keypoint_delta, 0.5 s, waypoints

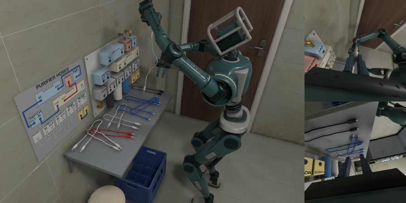R 66 776 1507, -26 68 -69, 93 -2 -37, 28. L 22 389 1424, 25 66 71, 94 0 -33, 13. Base. Camera 1763, 1 56 83, 100 -1 0

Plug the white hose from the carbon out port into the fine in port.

R490500493499499499499501501 L500500500488500504512500496 B500500500
